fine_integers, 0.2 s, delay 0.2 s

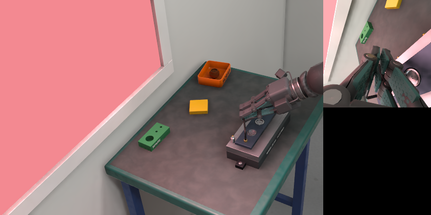R 728 25 909, 70 51 -50, -38 -33 -87, 4. Camera 120 808 1746, 61 -49 -62, -69 -71 -13
72761,2457,90938,-19341,9347,-5836,402

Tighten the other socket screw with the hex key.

71290,1647,90918,-18695,11113,-6539,0
